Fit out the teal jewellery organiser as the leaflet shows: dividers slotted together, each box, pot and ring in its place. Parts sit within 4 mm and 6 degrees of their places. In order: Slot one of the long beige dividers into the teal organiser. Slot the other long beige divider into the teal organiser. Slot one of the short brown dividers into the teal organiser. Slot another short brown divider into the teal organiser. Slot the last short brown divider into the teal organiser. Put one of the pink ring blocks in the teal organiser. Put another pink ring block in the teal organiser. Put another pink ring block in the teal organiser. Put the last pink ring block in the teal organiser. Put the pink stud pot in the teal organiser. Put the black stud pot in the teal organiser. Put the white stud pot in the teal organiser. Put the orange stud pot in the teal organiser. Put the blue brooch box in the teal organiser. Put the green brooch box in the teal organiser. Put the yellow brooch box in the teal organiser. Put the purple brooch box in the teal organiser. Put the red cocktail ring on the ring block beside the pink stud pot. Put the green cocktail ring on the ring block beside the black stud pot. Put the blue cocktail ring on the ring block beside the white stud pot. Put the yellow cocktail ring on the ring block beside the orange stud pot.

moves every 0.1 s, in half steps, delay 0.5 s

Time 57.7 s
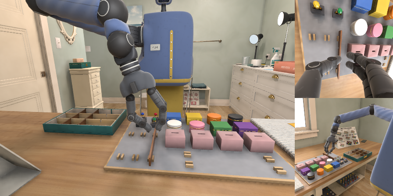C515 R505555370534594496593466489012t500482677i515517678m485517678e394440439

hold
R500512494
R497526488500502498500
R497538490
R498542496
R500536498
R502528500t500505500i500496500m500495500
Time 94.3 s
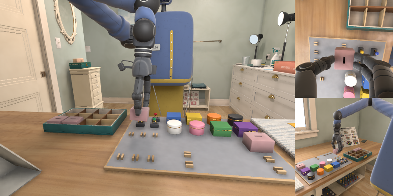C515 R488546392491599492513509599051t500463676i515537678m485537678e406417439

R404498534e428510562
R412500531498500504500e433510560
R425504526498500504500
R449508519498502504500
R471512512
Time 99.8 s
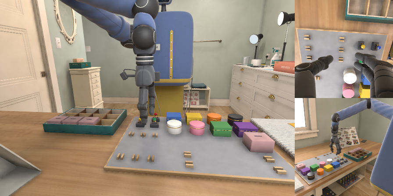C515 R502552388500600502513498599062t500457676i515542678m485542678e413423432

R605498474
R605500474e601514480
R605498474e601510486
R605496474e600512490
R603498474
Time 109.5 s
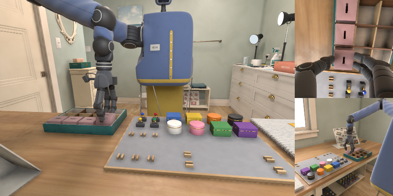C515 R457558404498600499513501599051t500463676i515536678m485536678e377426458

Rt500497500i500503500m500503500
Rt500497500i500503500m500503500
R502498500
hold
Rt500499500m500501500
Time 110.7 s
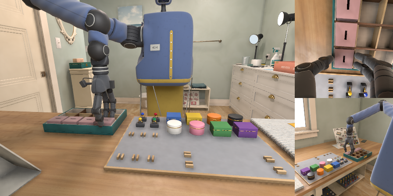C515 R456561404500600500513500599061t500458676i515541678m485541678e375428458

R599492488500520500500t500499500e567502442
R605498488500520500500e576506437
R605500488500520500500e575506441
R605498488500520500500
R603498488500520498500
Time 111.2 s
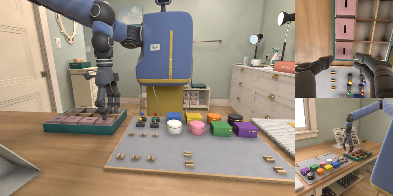C515 R466552402500600499519501598059t500459677i515540678m485540678e384423453

R606498490500520498500
R605498488500520498500e581510455
R605500488500520500500e586510457
R605498488498520500500e584514461
R605498488498520498500e584516465
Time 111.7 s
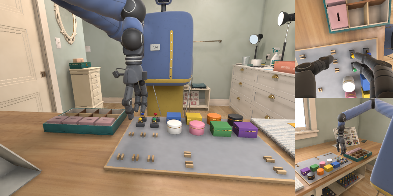C515 R494553398499600500538500593059t500458677i515540678m485540678e406424436

R601498488500520498500e582516469
R592498491500518498500e579518473
R578500493498516500500e565514480
R558498495498512500500
R540498496
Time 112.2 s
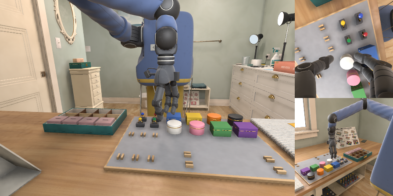C515 R523553394499600500555500584059t500458677i515540678m485540678e430426425

R524498499500504498500
R514498499
R508498502
R506498502
hold
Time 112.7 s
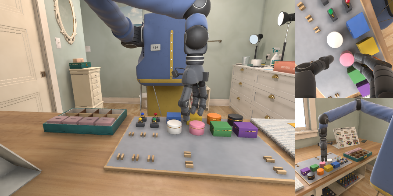C515 R544553391499600500567500575059t500458677i515540678m485540678e447429419

R504498502
hold
hold
hold
hold
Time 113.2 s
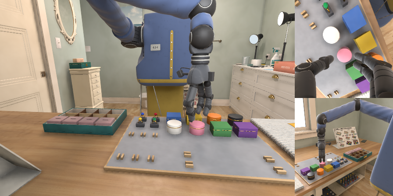C515 R546553390500600500568500574059t500458677i515540678m485540678e448430419

R502510502
R500520502
R500530502500502500500
R502532502
R502528502
R502520502t500504500i500496500m500496500
R500510502t500505500m500495500
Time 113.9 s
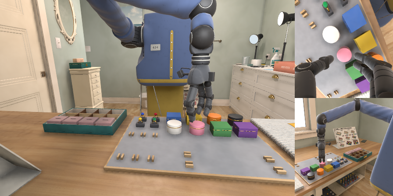C515 R547554390500600500568500574059t500458677i515540678m485540678e449430419

R500502502t500505500i500496500m500495500
R502500502t500505500i500496500m500495500
Rt500501500i500496500m500495500
R502498502i500500501m500499500
R502496502t500509498i500495499m500494499
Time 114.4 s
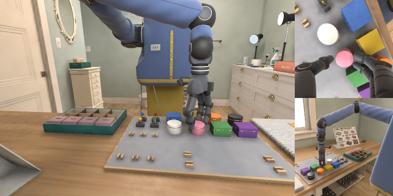C515 R546562390500600500568500573055t500460677i515538678m485538678e449436417

R502480502t500518495i500489497m500489497
R500460502t500523493i500484496m500483495e502474506
R498436502i500484496e497456512
R492424504500504500500t500522493i500483495m500482495
R461438516498514500500i500483496
R425462526498524498500
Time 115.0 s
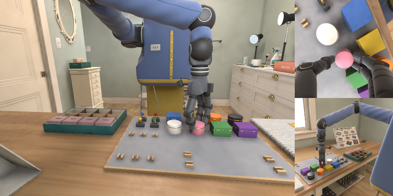C515 R546561391500600500568500573047t500465676i515534678m485534678e449436417

R408484532498528496500e398490530
R402498534498530498500e406466540
R402502536496532498500e410470543
R404500536496532498500
R402500536498530498500
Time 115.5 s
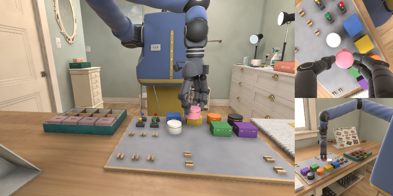C515 R537546394501600498575500566046t500466676i515534678m485534678e437426423

R400500534498530498500e401512548
R400502534496532500500e407506552
R404500536496532500500e409508555
R404500536496530500500e411514559
R402500536496530500500e412514565
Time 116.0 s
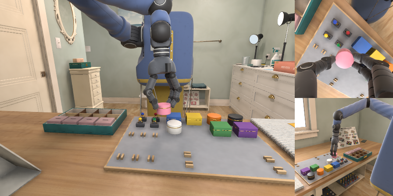C515 R510546403503600494591500541045t500466676i515534678m485534678e410422435

R402502536496532500500e414512569
R406502534496530500500e420514571
R416504531498528502500e430516564
R429506526498524502500e443518555
R453512519498516502500e462518536
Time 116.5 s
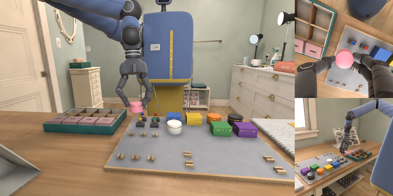C515 R485547412502599489599500515045t500466676i515534678m485534678e389423448

R475516510498508502500
R490514505500504502500
R498510502
R500506502
hold
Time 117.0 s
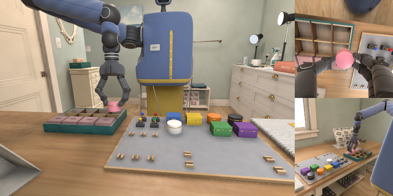C515 R461550420499599485599499488045t500466676i515534678m485534678e367427468

R502498502
hold
hold
hold
hold
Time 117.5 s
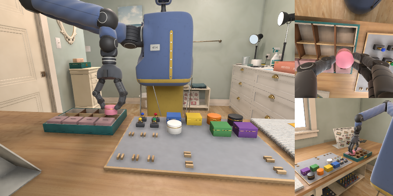C515 R459553421498599486599500486045t500466676i515534678m485534678e366430468

R500504502498500498500
R500510500
R502512500498500498500
R504512502
R502508506502500500500
R502502508504500500500
R502500502510500497500
R502504494516500497500
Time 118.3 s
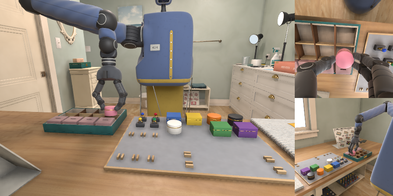C515 R458555421499599485599499486045t500466676i515534678m485534678e365432469

R502508492518500499500
R502510492514500499500e507506488
R502512494508500500500e504506492
R500512500t500516496i500487497m500486497e500510496
R500508502t500505499i500496499m500495499e496510500
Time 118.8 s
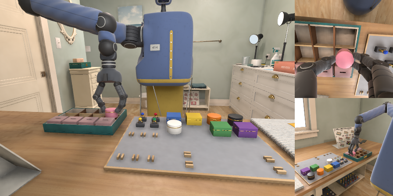C515 R459557421500599490599498486045t500466676i515534678m485534678e366433467

Rt500499500i500501500m500501500
Rt500498500i500502500m500502500
R504496500t500497500i500503500m500503500
Rt500497500i500504500m500504500
hold
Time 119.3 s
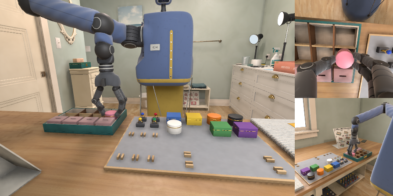C515 R458561420501600499599499486046t500465676i515534678m485534678e368435465

Rt500498500i500502500
Rm500502500
hold
Rm500502500
Ri500502500
